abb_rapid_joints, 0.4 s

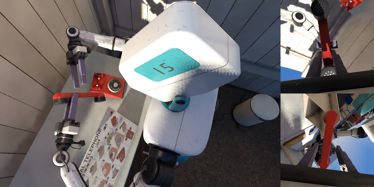R joints 66 9 -29 44 112 -108 145, 502 1 332, -49 85 -21, -70 -23 68, 60. L joints 37 56 -39 110 -43 37 -26, 494 77 348, 30 -95 -2, 70 23 -68, 31. Torso joints 394. Base. Camera 114 216 1058, 13 -34 -93, -95 -33 -1
T_ROB_R: MoveAbsJ [65.9,8.5,-28.9,44.5,112.3,-108.4,145.4], vmax, fine, tool0;
T_ROB_R: g_MoveTo 59.7;
T_ROB_L: MoveAbsJ [37.1,56.1,-38.7,109.5,-42.5,36.6,-25.7], vmax, fine, tool0;
T_ROB_L: g_MoveTo 31.1;
Set_torso [393.7];
Set_base [0.0,0.0,0.0];

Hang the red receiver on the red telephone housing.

T_ROB_R: MoveAbsJ [63.3,7.9,-29.0,49.2,111.8,-105.9,147.5], vmax, fine, tool0;
T_ROB_L: MoveAbsJ [36.9,56.2,-38.5,109.6,-42.2,36.6,-25.6], vmax, fine, tool0;
T_ROB_L: g_MoveTo 0.4;
